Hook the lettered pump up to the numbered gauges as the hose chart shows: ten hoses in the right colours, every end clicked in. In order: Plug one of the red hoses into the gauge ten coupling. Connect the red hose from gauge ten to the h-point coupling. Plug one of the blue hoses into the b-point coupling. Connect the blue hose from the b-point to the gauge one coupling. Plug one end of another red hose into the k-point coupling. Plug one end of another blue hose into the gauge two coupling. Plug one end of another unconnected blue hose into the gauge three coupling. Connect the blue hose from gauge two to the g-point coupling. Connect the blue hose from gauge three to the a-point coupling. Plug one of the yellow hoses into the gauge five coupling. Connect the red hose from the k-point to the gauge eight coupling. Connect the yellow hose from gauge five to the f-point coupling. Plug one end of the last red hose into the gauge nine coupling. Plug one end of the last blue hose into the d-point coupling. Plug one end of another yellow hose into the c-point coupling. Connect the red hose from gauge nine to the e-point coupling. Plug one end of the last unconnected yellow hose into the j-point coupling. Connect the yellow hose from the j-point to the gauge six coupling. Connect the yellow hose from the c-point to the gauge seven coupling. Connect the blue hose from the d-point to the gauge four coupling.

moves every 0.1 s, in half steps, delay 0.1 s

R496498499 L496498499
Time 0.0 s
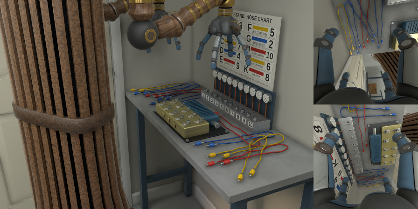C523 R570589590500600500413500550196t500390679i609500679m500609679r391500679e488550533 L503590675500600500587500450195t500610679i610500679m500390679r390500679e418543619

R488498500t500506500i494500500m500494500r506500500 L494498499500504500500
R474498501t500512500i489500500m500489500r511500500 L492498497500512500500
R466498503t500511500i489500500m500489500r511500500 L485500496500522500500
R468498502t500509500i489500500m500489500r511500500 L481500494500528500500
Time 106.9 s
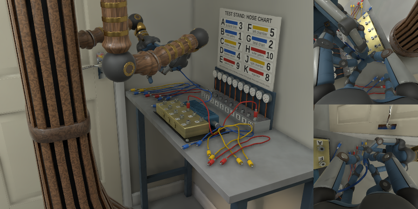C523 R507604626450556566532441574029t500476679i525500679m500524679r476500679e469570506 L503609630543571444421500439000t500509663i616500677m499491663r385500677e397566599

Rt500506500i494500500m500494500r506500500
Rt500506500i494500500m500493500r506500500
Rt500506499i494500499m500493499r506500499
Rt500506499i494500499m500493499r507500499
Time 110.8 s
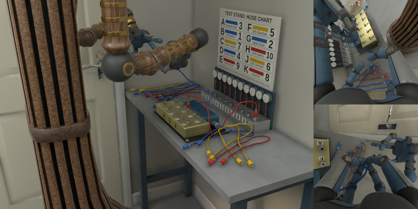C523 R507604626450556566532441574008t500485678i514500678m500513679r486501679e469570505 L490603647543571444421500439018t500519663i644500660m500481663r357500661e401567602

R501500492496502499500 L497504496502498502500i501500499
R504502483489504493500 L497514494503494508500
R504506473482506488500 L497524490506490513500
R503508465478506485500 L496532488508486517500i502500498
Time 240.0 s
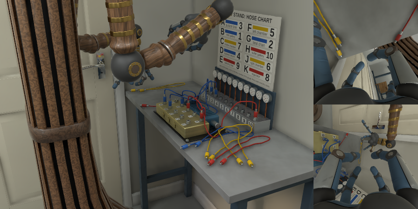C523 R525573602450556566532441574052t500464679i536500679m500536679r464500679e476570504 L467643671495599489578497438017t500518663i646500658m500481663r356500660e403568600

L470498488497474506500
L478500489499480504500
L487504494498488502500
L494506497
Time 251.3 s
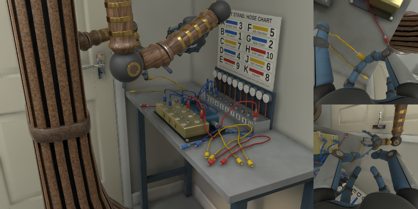C523 R523576604450556566532441574052t500464679i536500679m500536679r464500679e475570504 L487633663530594485495486401000t500509662i629500670m500490662r371500670e393565599

R498502500 L515476462495528480500t500489491i498500501m500517486r502500502
R496502501 L515476462496528482500e485496508
R496502499 L515476464496530482500t500488490i498500501m500518484r503500501
R496504501 L515474464495530480500t500487489i498500501m500519483r503500501
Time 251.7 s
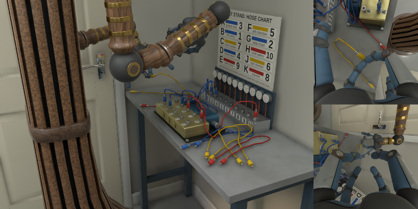C523 R523576605450556566532441574052t500464679i536500679m500536679r464500679e475570504 L491628655538589475471486405000t500509663i627500671m500491662r372500671e389564599

L517474463495530480500
R496502501 L517476463496530482500t500487488i497500502m500520482r501500501
L517476463496530482500t500486488m500521481r502500501
R496502501 L517476461495528480500
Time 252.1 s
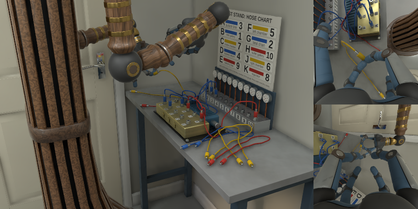C523 R522577605450556566532441574052t500464679i536500679m500536679r464500679e475570504 L495622647543582463448489415000t500509663i626500672m500491662r375500672e389564601

R496502501 L517474461495528480500t500485487i497500502m500522480r503500502
R496502499 L515474462498530482500m500523479
R496502499 L517474463498528484500
R496504501 L519472463496524486500t500484485i497500501m501524477r503500501
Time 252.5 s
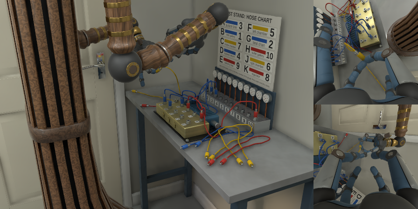C523 R522578606450556566532441574052t500464679i536500679m500536679r464500679e474570504 L499616638544575451429496430000t500509663i623500674m500491662r377500674e390564603

R496504501 L518470465497516490500t500485486i497500501m501523478r503500501
R496502501 L519470473t500485487i495500502m500522480r505500502
R496502501 L512478482498502498500t500489490i493500503m500518485r507500503
L503490492t500492493m500513489
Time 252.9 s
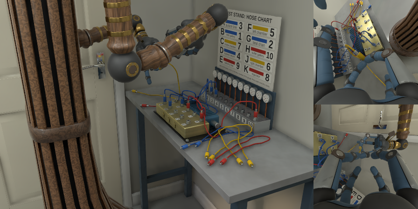C523 R521579607450556566532441574052t500464679i536500679m500536679r464500679e474570504 L503610631543571444421500439000t500509663i619500675m500490662r381500675e391565605

R496502501 Li497500502r503500502
R496502501
R496504503 Li501500500r499500500
R494506503
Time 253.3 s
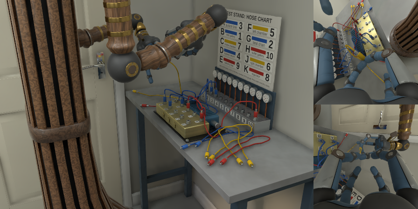C523 R521580607450556566532441574052t500464679i536500679m500536679r464500679e474570504 L503609630543571444421500439000t500509663i614500678m500491662r386500678e392565605

R487514510
R479528521
R472540530
R469548536
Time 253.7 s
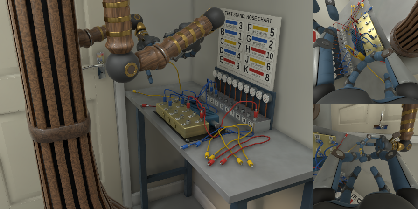C523 R518584610450556566532441574052t500464679i536500679m500536679r464500679e472570504 L504609630543571444421500439000t500509663i615500678m500491662r385500678e392565605

R470544534500500500500
R477536525
R486522514
R491512507
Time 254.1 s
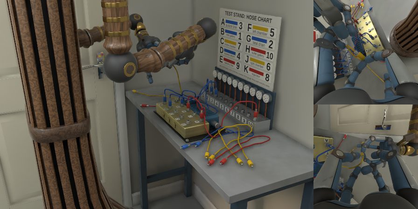C523 R512593618449556566532441574052t500464679i536500679m500536679r464500679e471570504 L503609630543571444421500439000t500509663i615500678m500491662r385500678e392565605

hold
R496500499r501500500
hold
hold
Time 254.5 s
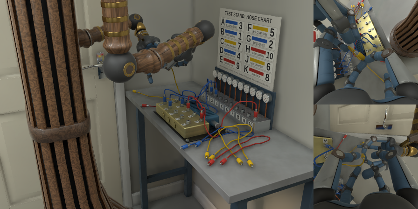C523 R511595619450556566532441574052t500464679i536500679m500536679r464500679e470570504 L503609630543571444421500439000t500509663i615500678m500491662r385500678e392565605

R498500500t500501500i499500500m500499500
R491514509t500505500i495500500m500495500r505500500
R484526518
R483530520t500505500i495500500m500495500r505500500
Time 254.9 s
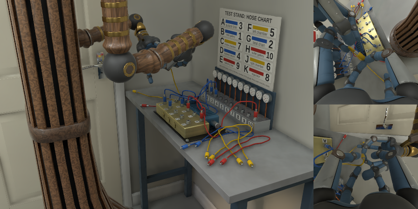C523 R511596621450556566532441574050t500466679i535500679m500535679r465500679e470570504 L503609630543571444421500439000t500509663i615500678m500491662r385500678e392565605

R482528519t500505500i495500500m500495500r505500500 Lt500491493i501500499m501515488r499500499
R485520512t500505500i495500500m500495500r505500500 Lm501514488
R491512507t500505500i495500500m500494500r505500500 Lt500492493m501513489
Rt500505500i494500500m500494500r505500500
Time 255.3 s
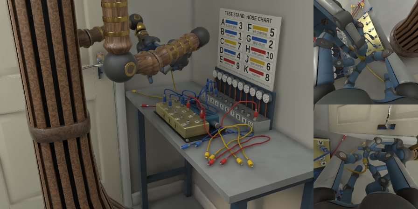C523 R507602625449556566532441574037t500472679i529500679m500528679r471500679e470570504 L503609630543571444421500439000t500509663i615500677m500491662r385500677e392565605

Rt500505500i494500500m500494500r505500500
Rt500505500i494500500m500494500r505500500
Rt500505500i494500500m500494500r506500500
Rt500505500i494500500m500494500r506500500
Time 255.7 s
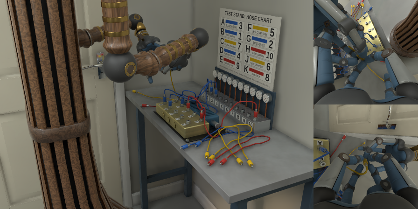C523 R507603626450556566532441574024t500478679i522500679m500522679r477500679e470570504 L503609630543571444421500439000t500509663i615500677m500491662r385500677e392565605

Rt500505500i494500500m500494500r506500500
Rt500505499i494500499m500493499r506500499
Rt500506499i493500499m500493499r506500499
Rt500500499i498500499m500498499r506500499
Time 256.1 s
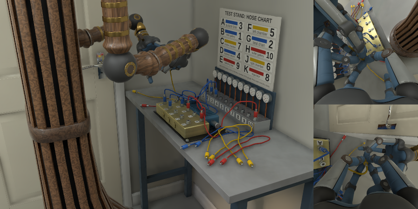C523 R507603626450556566532441574013t500484679i516500680m500516680r483500680e470570504 L503609630543570444421500439000t500509663i615500677m500491662r385500677e392565605

Rt500507496i489500494m500488493r510500494
R498500498t500519488i472500482m501471481r527500482
Rt500528482i461501471m500460470r538500471
Rt500523486i467501477m500467477r532500478
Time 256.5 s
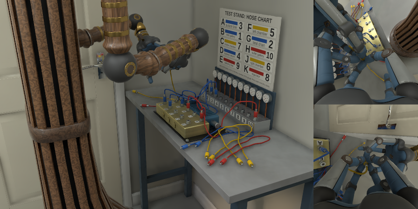C523 R507603626450556566532441574009t500485679i514499679m500514679r485500679e470570504 L503609630543571444421500439000t500509663i615500677m500491662r385500677e392565605

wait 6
R500496498
hold
hold
Lt500490492m500516486
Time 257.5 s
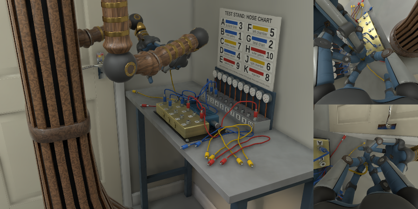C523 R507603626450556566532441574008t500486678i514500679m499514679r486500679e470570504 L503609630543571444421500439000t500509663i615500677m500491662r385500677e392565605

Lt500492494m500514489
R499498496 Lt500493495m500512491
Lt500498498m500504497
L498502498t500501500m500499500
Lt500502500
L496504501t500502500m500498500
L487512512t500503500m499497500
L479518523t500506500i506500497m499493500r494500497
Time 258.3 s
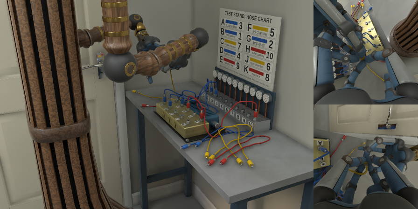C523 R507603626450556566532441574008t500486678i514500679m499514679r486500679e470570504 L503609631543571444421500439002t500511663i615500677m500489662r385500677e392565605

L469500536t500507500i518500491m500493500r482500491
L462476545i520500488r480500489
L460466546i519500488r484500490
L465466541i513500490r487500490
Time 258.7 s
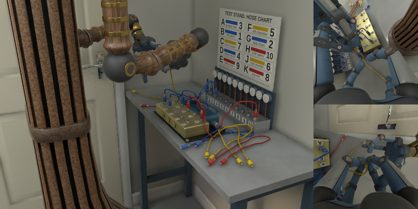C523 R507603626450556566532441574008t500486678i514500679m499514679r486500679e470570504 L497609639543570444421500439015t500518663i630500670m500483662r370500670e392565605

L474474530i510500492r489500491
L482482519i506500495
L489488510i504500497
L496492503r498500498
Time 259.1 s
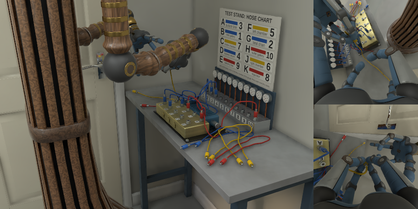C523 R507603626450556566532441574008t500486678i514500679m499514679r486500679e470570504 L491604647543570444421500439017t500518663i644500659m500482662r356500659e395566606

L498496498
hold
hold
hold
R509500493496508501500 L495510495505494505500
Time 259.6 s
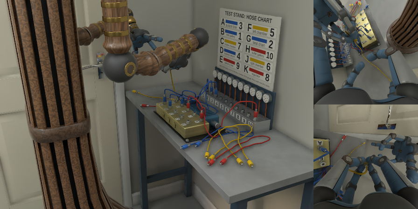C523 R507603626450556566532441574008t500486678i514500679m499514679r486500679e470570504 L490603647543570444421500439017t500518663i646500658m500482662r354500657e395566606

R520500487492516501500 L491522493507490509500
R530500480488520502500 L485530490508486513500
R535502477486526504500 L482534488510482517500
R539504477484530504500t500523485i466500475m501465475r533500476 L482538486513480518500
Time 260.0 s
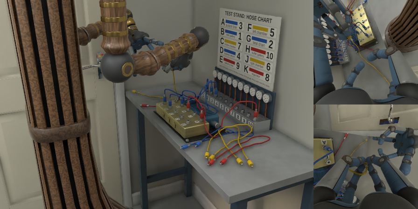C523 R511604624456559567540446574008t500486678i514500679m499514679r486500679e468570503 L489608647542576449425497434017t500519663i646500658m500482662r354500657e391565604

R541504478484530502500i466500476 L482542486513478520500
R543504478484530502500t500526483i463500472m500462471r537499473 L480544489513478520500
R543504478484530504500t500527481i461500469m500460469r538499470 L482542488513478520500
R541504476482532504500t500529480i459500467m500458467r540500468 L482542488513478520500
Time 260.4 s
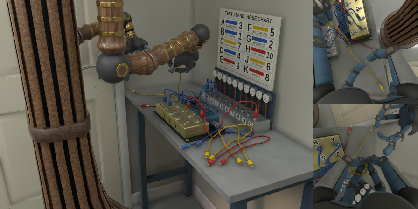C523 R521605619470566569558456568008t500486678i514500679m500513679r486500679e465570502 L484618645536586463437493422017t500519663i646500658m500482662r354500657e383562600

R541502476482532502500t500530479i458500466m500457465r541500467 L482544488513480520500
R541504478484530502500 L480544487513480520500
R541504478484530502500 L480542487513478520500
R541502478482530502500 L480542489513478520500
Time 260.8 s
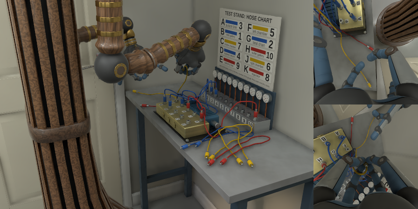C523 R531607614483574565575467557008t500486678i513500679m500513679r486501678e464570502 L480628643527594477452492412017t500519663i646500658m500482662r354500657e379559596

R541504478482530504500 L482544488513480520500
R543504478484532504500 L484544488513480520500
R541504478484532502500 L484542488513480518500
R540504481482530502500 L485538490513480518500
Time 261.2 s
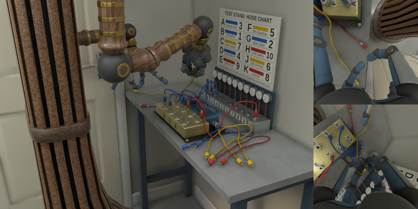C523 R542608609495581558588476541008t500486678i513500679m500513679r486501678e466570503 L476639641514598489469494405017t500519663i646500658m500482662r354500657e378559594

R540502481482530502500 L483536490510482517500e506504501
R542504480482530502500 L487528492508488513500
R542504480484530502500 L491522493505492509500
R543504478484530502500 L496514497505494505500
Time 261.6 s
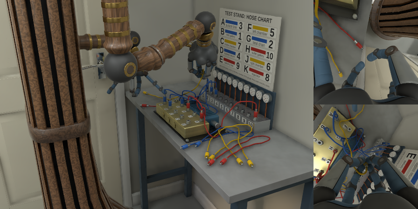C523 R552609604505588546596483522008t500486678i513500679m500513679r486501678e472570505 L473647640503600498482499402017t500519663i646500658m500482662r354500657e380559593

R541504478482530504500 L497510496
R542502480482530504500
R544504480484530502500
R544504480484532502500
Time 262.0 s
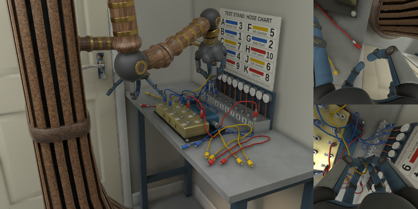C523 R562611600512594533599487501008t500486678i513500679m500513679r486501678e480570507 L472649640500600500485500401017t500519663i646500658m500482662r354500657e381560593

R542504480482532504500
R542504480482530504500
R542504484482528504500
R541506503484528504500e570482523
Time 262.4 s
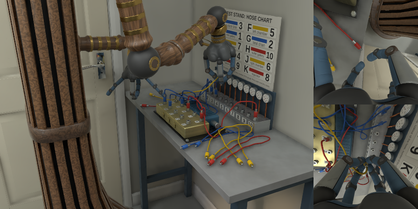C523 R572612595515597517597489478008t500486678i513500679m500513679r486501678e491569510 L472649640500600500484500401017t500519663i646500658m500482662r354500657e381560593

R536508527486528502500e577478530
R520510558490518501500
R499512585
R495526583
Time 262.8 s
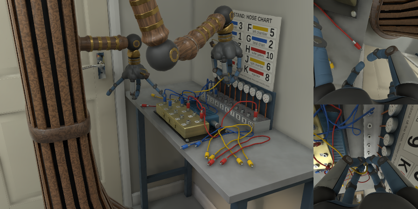C523 R579615600514599504592489462008t500486678i513500679m500513679r486501678e506564517 L472649640500600500484500401017t500519663i646500658m500482662r354500657e380560593

R499544567
R505558538
R510562511
R506552499
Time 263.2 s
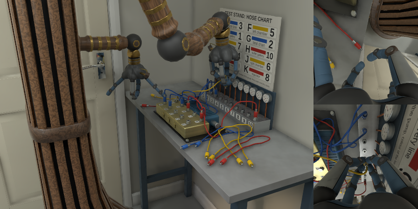C523 R580624615514599503591488461008t500486678i513500679m500513679r486501678e514559526 L472649640500600500484500401017t500519663i646500658m500482662r354500657e380560593

R501538496
R497522496
R497510496
hold
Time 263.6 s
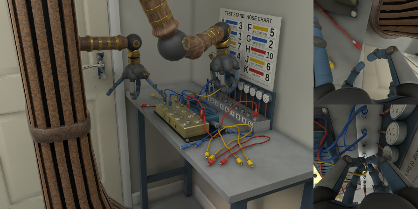C523 R581633616514599504592489462008t500486678i513500679m500513679r486501678e514559526 L472649640500600500484500401017t500519663i646500658m500482662r354500657e380560593

hold
hold
hold
R498506500 L512512496500492500500
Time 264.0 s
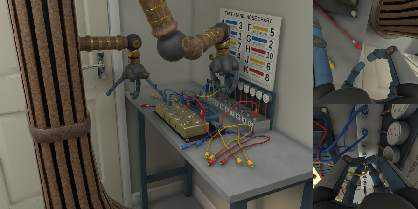C523 R581634616514599504592489462008t500486678i513500679m500513679r486501678e513559526 L472649640500600500484500401017t500519663i646500658m500482662r354500657e380560593

R496516501 L524526497500486500500
R498516500 L526534497500486500500
R498510500 L524534495500488500500
R498508498500500498500 L512528496500492500500
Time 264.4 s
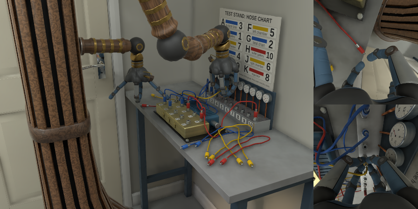C523 R581637616514599504592488462008t500486678i513500679m500513679r486501678e513559526 L476654639500600500492500400017t500519663i646500658m500482662r354500657e385562593

R496508499 L504522497
R496506499500500500500 L497522496
L498520498
hold
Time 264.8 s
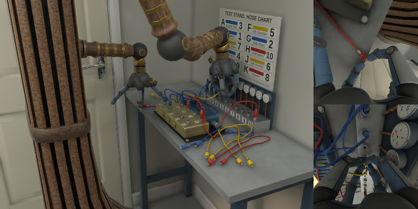C523 R581638616515599504592488462008t500486678i513500679m500514679r486501678e513559527 L478661639500600500496500400017t500519663i646500658m500482662r354500657e388563594

L500502500
Lm500499501
hold
Lt500498501m500501501
R498506498 Lt500496501m500504501
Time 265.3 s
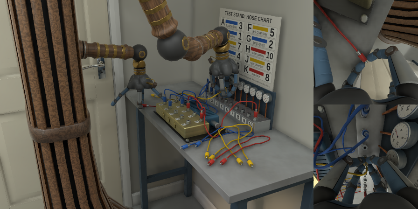C523 R581638616515599504592488462008t500486678i513500679m500514679r486501678e513559527 L478662639500600500496500400016t500518662i646500658m500482662r354500657e388563594

R498510498 Lt500496501
R498512498 Lt500496501m500504501
R498514498 Lt500500501m500501500
R498514498 Lt500494495i498500501m500509493r503500503
